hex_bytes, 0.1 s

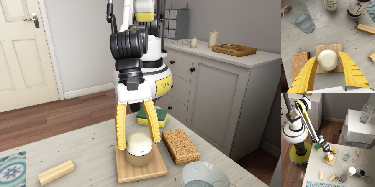R -10 328 393, 10 94 -33, -96 0 -28, 75. Camera 394, -1 42 91, 100 2 0

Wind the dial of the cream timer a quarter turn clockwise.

800800800800800800C29
